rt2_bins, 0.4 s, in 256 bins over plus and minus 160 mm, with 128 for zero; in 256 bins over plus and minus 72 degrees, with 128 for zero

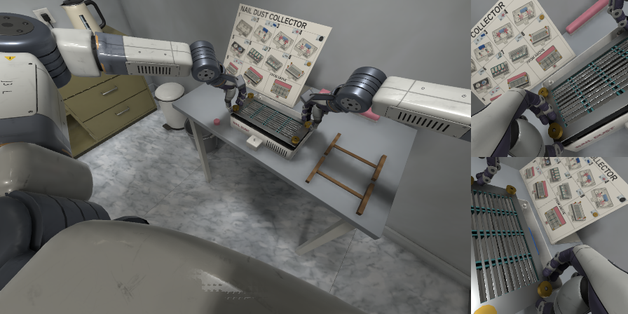R 622 -25 95, 2 1 -100, 90 43 2, 35, tips 15 22 124, 24 72 126, 7 72 125, -10 40 66, -21 39 59. L 608 236 96, 2 -1 -100, -97 26 -2, 34, tips 14 -22 124, 24 -71 125, 6 -72 125, -9 -40 66, -22 -39 59. Base. Head 23 54. Camera 117 28 519, 54 23 -81, 39 -92 0

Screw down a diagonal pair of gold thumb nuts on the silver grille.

0 127 129 127 127 128 181 188 128 131 128 128 123 128 128 124 128 128 128 128 128 128 128 127 127 126 128 129 181 190 129 124 128 128 132 128 128 132 128 128 128 128 128 128 128 128 128 128 128 128
